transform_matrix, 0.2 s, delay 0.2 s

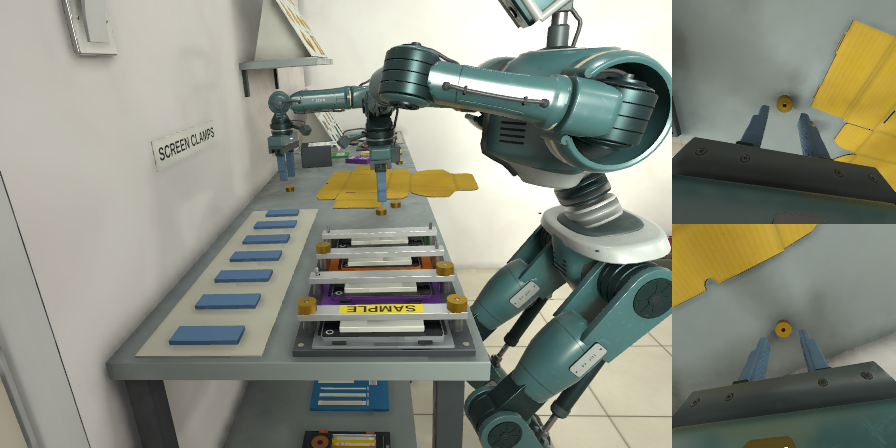R 604 -402 47, -1 0 -100, 37 93 0, 42. L 359 -122 48, -1 -2 -100, -12 -99 2, 41. Base. Camera 487 897 343, -1 -94 -34, -100 4 -7
right matrix: -0.930 0.367 -0.008 0.604 0.367 0.930 0.004 -0.402 0.009 0.001 -1.000 0.047; gripper: 0.042
left matrix: 0.993 -0.117 -0.011 0.359 -0.117 -0.993 -0.015 -0.122 -0.009 0.016 -1.000 0.048; gripper: 0.041
base: 0.000 0.000 0.000

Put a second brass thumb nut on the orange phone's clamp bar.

right matrix: -0.930 0.368 -0.006 0.602 0.368 0.930 0.003 -0.402 0.007 0.001 -1.000 0.040
left matrix: 0.993 -0.117 -0.011 0.361 -0.117 -0.993 -0.015 -0.122 -0.009 0.017 -1.000 0.041
